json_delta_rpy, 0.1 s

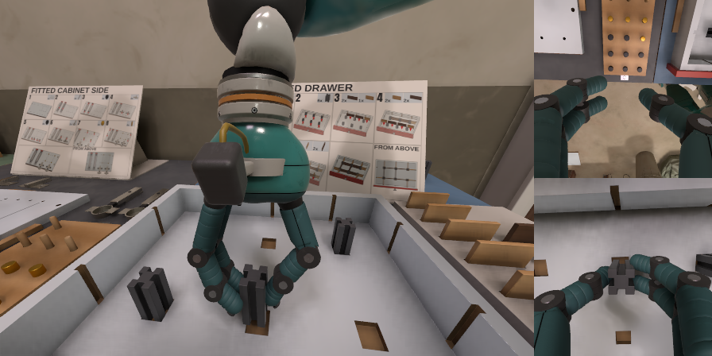R 309 -42 39, -25 9 -97, 35 94 0, 15, tips 0 -18 145, 12 15 147, -12 15 146. L 373 289 234, 0 -1 -100, -38 -93 1, 31, tips 0 25 146, 12 -24 147, -12 -23 147. Base. Head -15 23. Camera 197 -24 200, 89 -24 -40, -26 -96 0

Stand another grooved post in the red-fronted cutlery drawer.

{"right": {"position": {"x": -0.9, "y": -0.5, "z": -1.6}, "rotation": {"roll": 0.3, "pitch": 0.2, "yaw": 0.7}, "grip": 0.00}}
